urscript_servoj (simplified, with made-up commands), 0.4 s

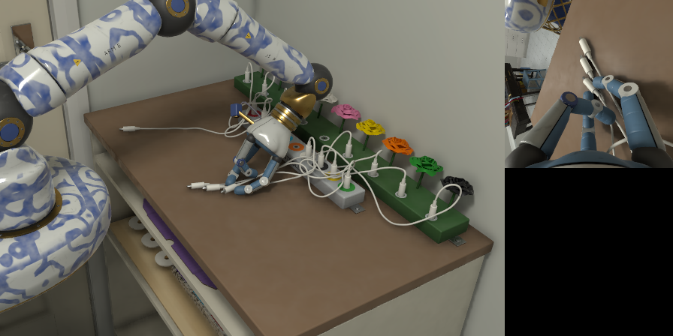R joints -12 66 -27 67 15 97 -17, 465 -35 868, -72 -3 -69, 69 2 -72, 25, tips 0 29 103, 15 7 147, -15 7 147. Torso joints 539. Base. Camera -67 -922 1585, 45 70 -55, 85 -52 4
servoj([-0.2035, 1.1467, -0.4721, 1.1764, 0.2636, 1.6987, -0.3050])
rq_move(211)
set_thumb([0.000, 0.029, 0.103])
set_index([0.015, 0.007, 0.147])
set_middle([-0.015, 0.007, 0.147])
set_torso([0.539])
set_base([0.000, 0.000, 0.0000])

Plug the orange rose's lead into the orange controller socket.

servoj([-0.2043, 1.1481, -0.4718, 1.1832, 0.2639, 1.6913, -0.3056])
rq_move(249)
set_index([-0.004, -0.003, 0.135])
set_middle([0.004, -0.003, 0.135])
set_base([0.000, 0.000, 0.0002])
